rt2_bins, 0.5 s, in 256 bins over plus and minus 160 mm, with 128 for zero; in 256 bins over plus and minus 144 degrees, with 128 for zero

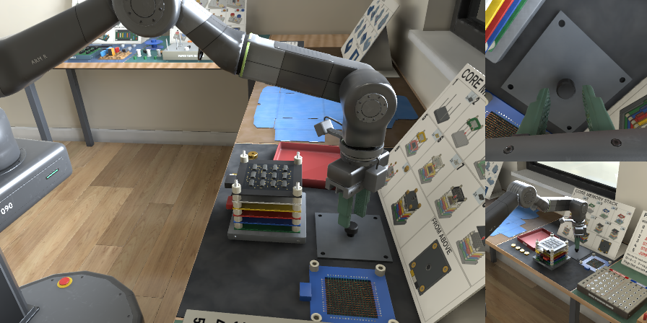R 810 75 794, 0 0 -100, 57 82 0, 36. Base. Camera 789 -516 1241, -26 83 -50, 96 27 -4

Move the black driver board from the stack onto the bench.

0 78 123 203 128 128 145 165 128 128 128
